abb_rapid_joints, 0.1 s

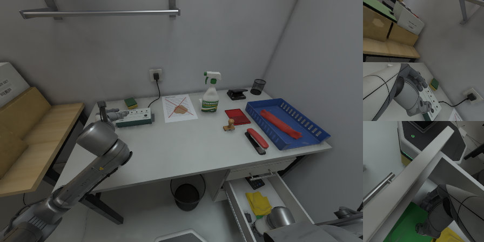R joints 3 65 -88 88 16 -19 -14, 163 -507 343, -1 -53 -85, 1 85 -53, 38, tips 14 24 134, 25 78 136, 6 78 135, -11 78 131. L joints 30 31 -40 132 -12 -97 144, 627 152 926, 77 -51 -38, -46 -86 21, 34, tips 14 -25 135, 25 -76 136, 7 -76 136, -11 -76 132. Torso joints 591. Base. Head -11 43. Camera 134 -18 1295, 72 -14 -68, -20 -98 0
T_ROB_R: MoveAbsJ [3.0,65.2,-87.5,88.2,15.7,-18.8,-14.0], vmax, fine, tool0;
T_ROB_R: g_MoveTo 37.8;
T_ROB_R: Set_thumb [14.1,23.6,134.2];
T_ROB_R: Set_index [24.7,77.5,135.8];
T_ROB_R: Set_middle [6.5,77.8,135.0];
T_ROB_R: Set_ring [-11.2,78.3,131.1];
T_ROB_L: MoveAbsJ [29.7,30.7,-39.9,132.0,-11.5,-96.5,143.6], vmax, fine, tool0;
T_ROB_L: g_MoveTo 34.5;
T_ROB_L: Set_thumb [14.3,-25.2,134.7];
T_ROB_L: Set_index [25.0,-75.9,135.6];
T_ROB_L: Set_middle [6.6,-75.9,135.6];
T_ROB_L: Set_ring [-11.1,-76.3,131.6];
Set_torso [591.3];
Set_base [0.0,0.0,0.0];
Set_head [-11.5,42.9];

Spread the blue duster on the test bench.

T_ROB_R: MoveAbsJ [3.0,65.3,-87.6,88.2,15.8,-18.3,-14.1], vmax, fine, tool0;
T_ROB_R: Set_thumb [14.3,23.1,134.4];
T_ROB_R: Set_index [25.2,77.9,136.0];
T_ROB_R: Set_middle [6.4,77.8,135.4];
T_ROB_R: Set_ring [-11.2,77.7,131.0];
T_ROB_L: g_MoveTo 34.9;
T_ROB_L: Set_thumb [14.2,-25.3,134.7];
T_ROB_L: Set_index [25.4,-75.4,135.2];
T_ROB_L: Set_ring [-11.1,-76.5,131.6];
